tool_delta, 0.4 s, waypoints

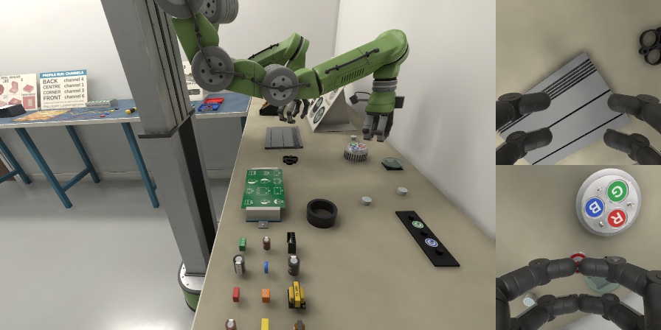R 374 319 638, 2 100 -9, 67 5 74, 1, tips 18 -8 131, 18 8 131, -18 6 130, -18 -6 130. L 155 308 840, 0 100 1, -67 1 -74, 47, tips 18 32 131, 18 -31 131, -18 -31 131, -18 32 131. Base. Camera 413, -4 51 86, 100 8 0

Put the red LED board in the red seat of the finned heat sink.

R531540486494508487499t500504498i500494497m500496497r500505497 L500500500500500500501t500500501i500500500m500500500r500500500 B500500500
